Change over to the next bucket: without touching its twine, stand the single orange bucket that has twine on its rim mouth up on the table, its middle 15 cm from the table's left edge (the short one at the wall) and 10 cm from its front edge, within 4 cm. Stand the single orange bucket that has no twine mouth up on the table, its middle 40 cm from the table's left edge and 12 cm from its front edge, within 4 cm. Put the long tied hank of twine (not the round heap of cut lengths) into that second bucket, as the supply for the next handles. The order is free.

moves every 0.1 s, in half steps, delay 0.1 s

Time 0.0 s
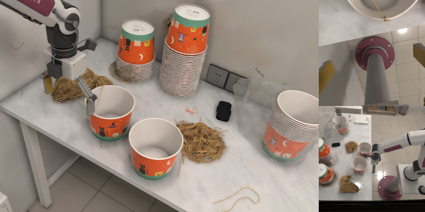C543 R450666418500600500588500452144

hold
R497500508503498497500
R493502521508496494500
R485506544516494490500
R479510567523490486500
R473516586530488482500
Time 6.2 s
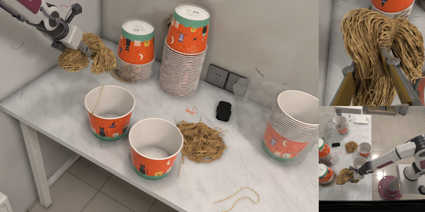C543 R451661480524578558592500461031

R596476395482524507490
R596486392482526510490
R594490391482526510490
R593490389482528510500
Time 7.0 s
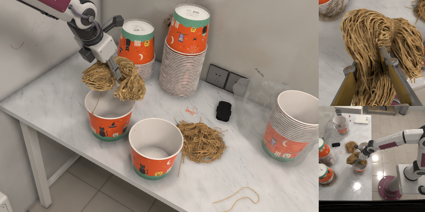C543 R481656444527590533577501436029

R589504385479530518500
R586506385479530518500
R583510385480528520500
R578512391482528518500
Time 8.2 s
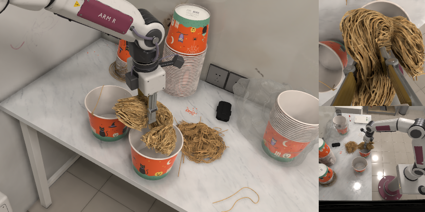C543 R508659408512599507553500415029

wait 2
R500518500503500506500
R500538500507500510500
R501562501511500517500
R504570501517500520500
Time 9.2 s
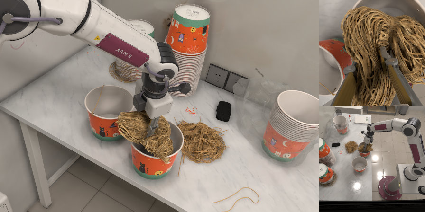C543 R509676409494596526551526418029

R514542500531502514500
R511530500524502510540
R507516504516502504540
R504508507508502500540
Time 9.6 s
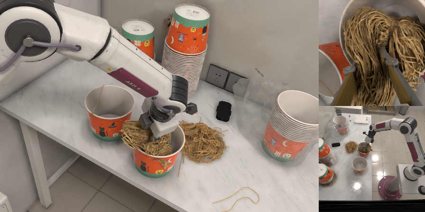C543 R511682409488590541547541422029

R497500511504500499540
R494498511501498499540
R493494513500498500540
R493494513500498500540
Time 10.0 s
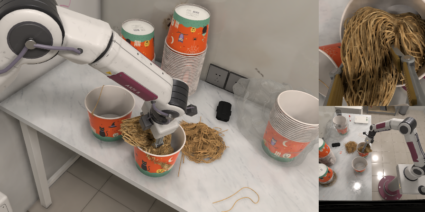C543 R511682411488590542548542423070

R496494510500498500540
R497498506500498500532
hold
hold
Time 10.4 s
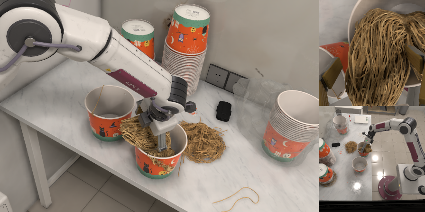C543 R510681412488590542549542424120

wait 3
R511484503499502496500
R521466507499504493500
R531446514496504487500
R531436517493504484500
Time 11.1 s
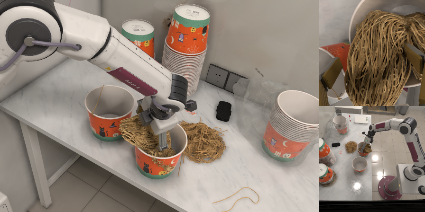C543 R512678413490590542549541423120

R525434517486504477500
R516434516480502472460
R501432513474502466460
R484430510472502463460
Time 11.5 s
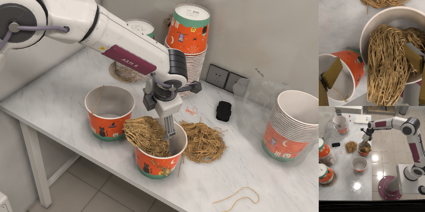C543 R516667415503594534552528419120

R455426506476506462500
R425430502483510463500
R400448502499512467460
R387472506514514472460
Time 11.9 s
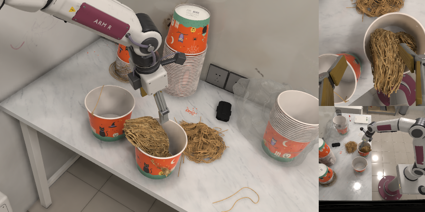C543 R508655416525594522552506415076

R385498510528512477470
R388516516534512480500
R408546516532510484500
R432574517528508489500
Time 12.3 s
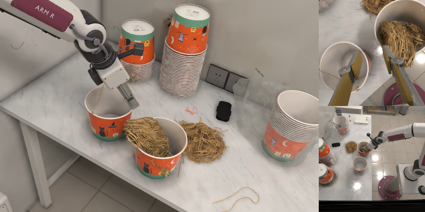C543 R490655418540586533547512412043

R458584514520506494500
R473574513513504496500
R483546509507502499500
R490524504
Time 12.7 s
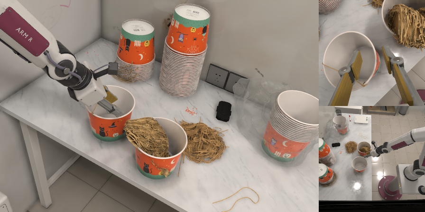C543 R482667420545580541544520413043

hold
hold
hold
R501502501
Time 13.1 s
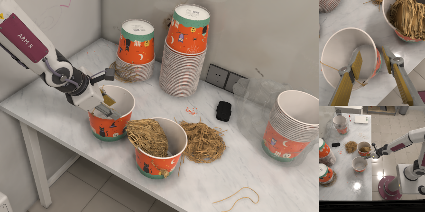C543 R481669420545579542544521413043

R504514504
R509530508
R514550514
R517564517
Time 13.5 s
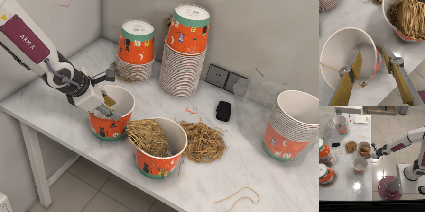C543 R482672421544579542544521413043

R518566518
R516560516
R514548514
R511540511
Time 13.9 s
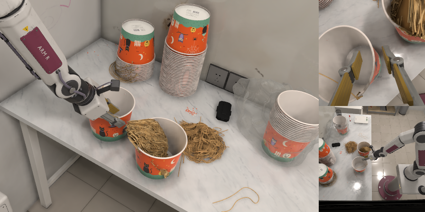C543 R485682424544579542544521413043

R507526507
hold
hold
R500500500500500500460
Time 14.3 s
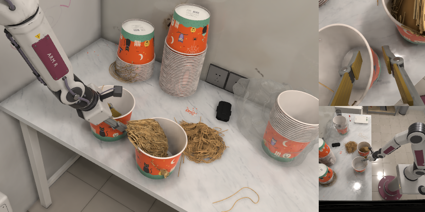C543 R486687425544579542544521413043

R500500500500500500460
R500500500500500500460
hold
hold
R501500499500500500476
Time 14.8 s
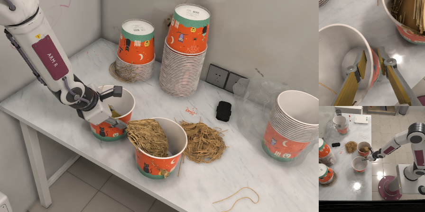C543 R486687425545579542544521413005

hold
hold
R499498501
R492484503500498500500
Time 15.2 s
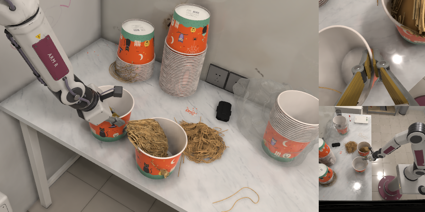C543 R486687425544579542544521413004

R486468506
R482456507500496500500
R482456507500496500500
R487468504
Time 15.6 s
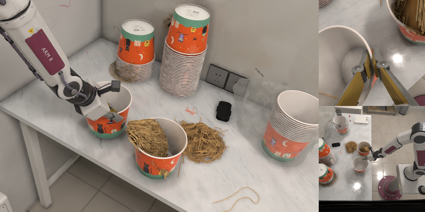C543 R484681426544579542546521414004

hold
hold
hold
hold
